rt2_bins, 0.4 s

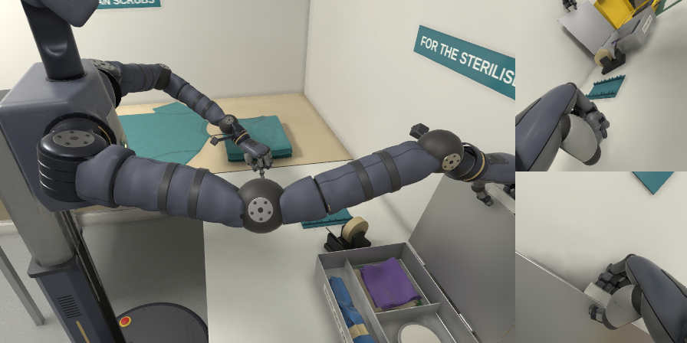R 843 -415 1188, 44 -6 -90, 89 -11 44, 26, tips 15 26 124, 21 67 126, 4 68 125, -12 67 121, -28 70 109. L 530 165 922, 21 -32 -93, -50 78 -38, 0, tips 22 -44 80, 18 -48 125, 6 -44 74, -10 -40 66, -22 -39 60. Base. Camera 236 -794 1611, 23 80 -56, 96 -28 -1

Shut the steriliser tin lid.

0 128 128 127 128 128 128 206 128 131 128 128 124 128 128 125 128 128 125 128 128 125 128 128 128 128 128 128 128 255 128 128 128 128 128 128 128 128 128 128 128 128 128 128 128 128 128 128
